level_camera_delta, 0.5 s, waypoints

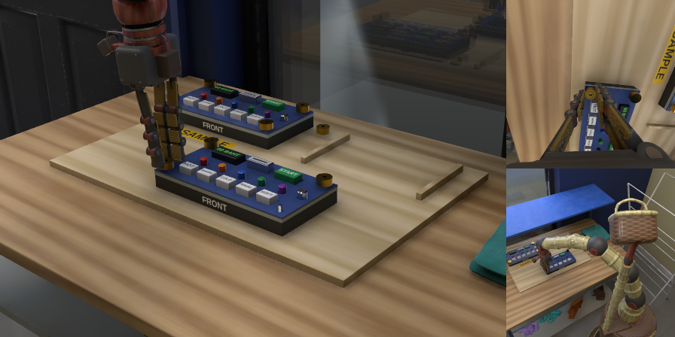R -157 515 1178, 7 100 -2, 54 -2 84, 22. Base. Camera 589, -1 42 91, 100 3 0

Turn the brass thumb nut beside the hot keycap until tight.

R501499499503544499490 B500500500
